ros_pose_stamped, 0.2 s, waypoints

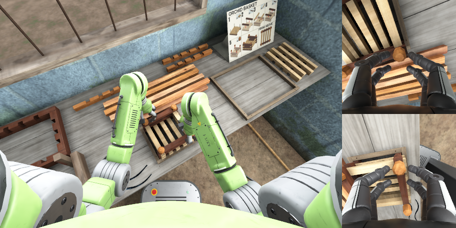R 362 -78 912, 0 0 -100, -93 -37 0, 38, tips 18 -27 147, 18 27 147, -18 26 146, -18 -26 147. L 442 126 913, 0 0 -100, -17 99 0, 38, tips 18 27 146, 18 -27 147, -18 -26 146, -18 26 146. Base. Head 0 62. Camera 97 0 1601, 47 0 -88, 0 -100 0
right_pose: {position: {x: 0.3620, y: -0.0781, z: 0.9120}, orientation: {x: 0.828, y: -0.561, z: 0.001, w: 0.000}}
right_gripper: {position: 0.0381}
right_thumb: {thumb_x: 0.0183, thumb_y: -0.0270, thumb_z: 0.1470}
right_index: {index_x: 0.0184, index_y: 0.0271, index_z: 0.1467}
right_middle: {middle_x: -0.0184, middle_y: 0.0264, middle_z: 0.1464}
right_ring: {ring_x: -0.0184, ring_y: -0.0262, ring_z: 0.1467}
left_pose: {position: {x: 0.4423, y: 0.1259, z: 0.9125}, orientation: {x: 0.084, y: -0.996, z: 0.001, w: 0.001}}
left_gripper: {position: 0.0377}
left_thumb: {thumb_x: 0.0181, thumb_y: 0.0269, thumb_z: 0.1465}
left_index: {index_x: 0.0184, index_y: -0.0268, index_z: 0.1467}
left_middle: {middle_x: -0.0184, middle_y: -0.0261, middle_z: 0.1464}
left_ring: {ring_x: -0.0184, ring_y: 0.0265, ring_z: 0.1464}
base: {forward: 0.0000, left: 0.0000, turn_left: 0.000}
head: {pan: -0.001, tilt: 1.081}

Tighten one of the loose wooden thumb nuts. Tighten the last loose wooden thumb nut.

right_pose: {position: {x: 0.3554, y: -0.0832, z: 0.9125}, orientation: {x: 0.936, y: -0.351, z: 0.000, w: 0.000}}
right_gripper: {position: 0.0393}
right_thumb: {thumb_x: 0.0183, thumb_y: -0.0278, thumb_z: 0.1469}
right_index: {index_x: 0.0184, index_y: 0.0277, index_z: 0.1468}
right_middle: {middle_x: -0.0184, middle_y: 0.0257, middle_z: 0.1464}
right_ring: {ring_x: -0.0184, ring_y: -0.0260, ring_z: 0.1469}
left_pose: {position: {x: 0.4386, y: 0.1344, z: 0.9119}, orientation: {x: 0.318, y: -0.948, z: 0.001, w: 0.001}}
left_gripper: {position: 0.0378}
left_thumb: {thumb_x: 0.0181, thumb_y: 0.0277, thumb_z: 0.1468}
left_index: {index_x: 0.0184, index_y: -0.0277, index_z: 0.1469}
left_middle: {middle_x: -0.0184, middle_y: -0.0256, middle_z: 0.1463}
left_ring: {ring_x: -0.0184, ring_y: 0.0264, ring_z: 0.1464}
base: {forward: 0.0002, left: 0.0003, turn_left: 0.000}
head: {pan: -0.002, tilt: 1.065}
